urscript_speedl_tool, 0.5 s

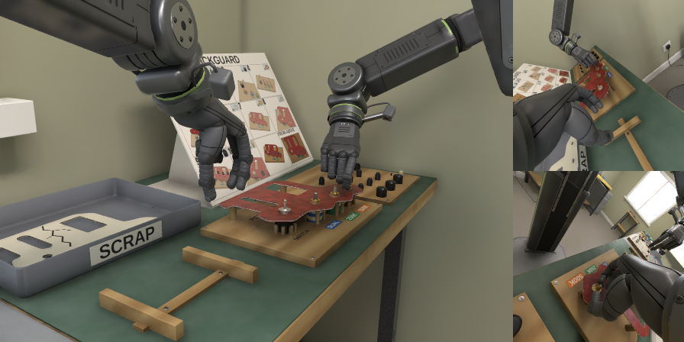R 160 244 774, -2 100 -6, -25 -6 -97, 8, tips 14 25 90, 15 54 91, 5 36 60, -8 34 54, -18 33 49. L -38 164 532, 0 100 0, -52 0 -85, 40, tips 13 -13 104, 20 -66 105, 6 -65 105, -8 -34 56, -18 -33 50. Base. Camera 273, 0 26 96, 100 -1 0

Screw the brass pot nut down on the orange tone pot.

speedl(in_tool([-0.003, -0.001, -0.003, 0.00, -0.05, 0.71]), a=5) # right
rq_move(253) # right
set_thumb([0.001, 0.009, -0.003]) # right
set_index([0.002, -0.011, -0.005]) # right
set_middle([-0.001, 0.000, -0.002]) # right
set_ring([-0.001, 0.001, -0.001]) # right
set_little([0.001, 0.000, -0.001]) # right
speedl(in_tool([-0.001, 0.002, 0.000, 0.00, 0.00, 0.00]), a=5) # left
rq_move(130) # left
set_thumb([0.000, 0.000, 0.000]) # left
set_index([0.000, 0.000, 0.000]) # left
set_middle([0.000, 0.000, 0.000]) # left
set_ring([0.000, 0.000, 0.000]) # left
set_little([0.000, 0.000, 0.000]) # left
set_base([0.000, 0.000, 0.000])
